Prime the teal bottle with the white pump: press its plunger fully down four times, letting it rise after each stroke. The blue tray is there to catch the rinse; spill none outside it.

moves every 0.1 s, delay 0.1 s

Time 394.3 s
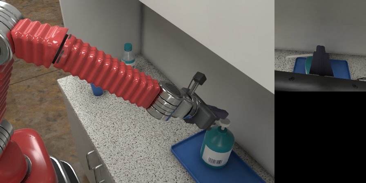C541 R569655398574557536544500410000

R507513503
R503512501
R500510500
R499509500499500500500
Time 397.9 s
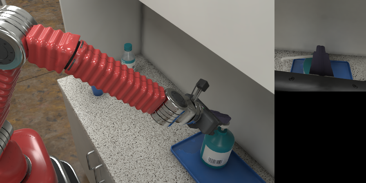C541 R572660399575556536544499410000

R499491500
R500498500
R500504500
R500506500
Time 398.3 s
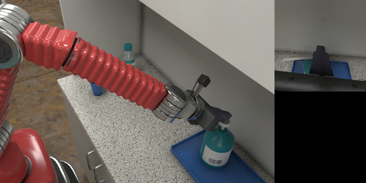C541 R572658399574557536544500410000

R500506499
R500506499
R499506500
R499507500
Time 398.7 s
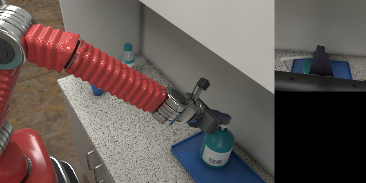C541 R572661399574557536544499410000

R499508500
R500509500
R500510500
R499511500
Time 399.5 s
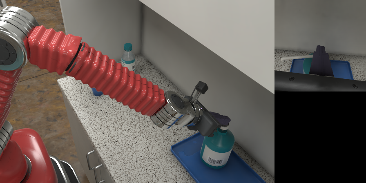C541 R572663399575556536544499410000

R499485501
R500486501
R500491500
R500498500
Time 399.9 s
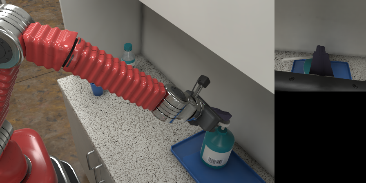C541 R572658399574557536544500410000

R500504500
R500507500
R499506500
R499505499
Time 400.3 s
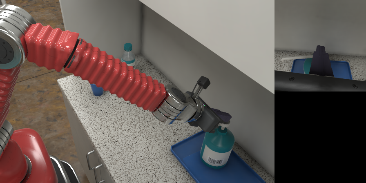C541 R572660399574557536544500410000

R500506499
R500507500
R499508500
R499509500
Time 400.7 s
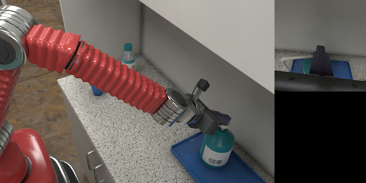C541 R572662399574556536544499410000

R499510500
R500511500
R500512500
R499512500
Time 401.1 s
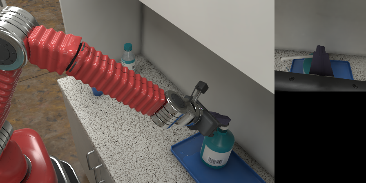C541 R573663399575555536544499410000

hold
hold
hold
R499497501499500503540
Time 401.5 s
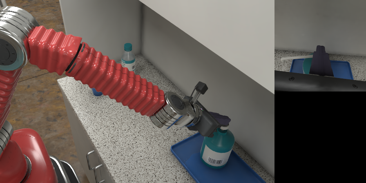C541 R572663399575555536544499410000

R498483501499500503540
R496473499499500502540
R491473496500500501540
R480475490500500500540
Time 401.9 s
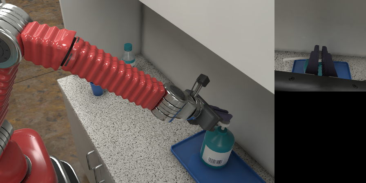C541 R571656399574557536544500410013

R468478484500500500540
R458483479500500500540
R453487476500500500540
R454490477500500500540
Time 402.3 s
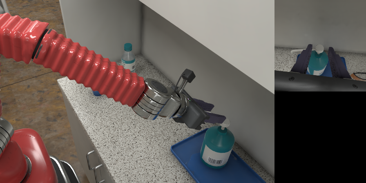C541 R558648392575556536544500410049

R458492479500500501537
R469494484
R479496489
R489498495
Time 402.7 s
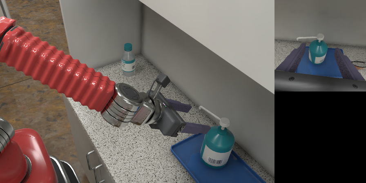C541 R543645384574556536543500410085

hold
hold
hold
hold
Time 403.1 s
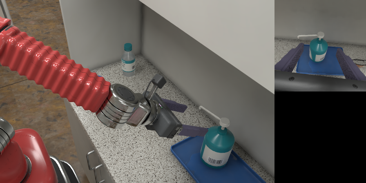C541 R541645384574557536543500410090

hold
hold
hold
hold
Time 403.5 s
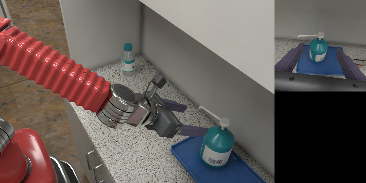C541 R541645384574557536544500410090

hold
hold
hold
hold
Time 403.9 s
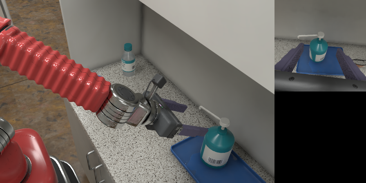C541 R541645384574557536544500410090

hold
hold
hold
hold
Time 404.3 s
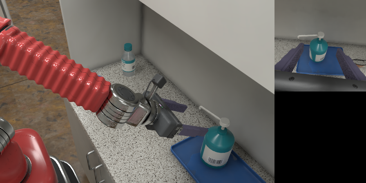C541 R541645384574557536544500410090

done
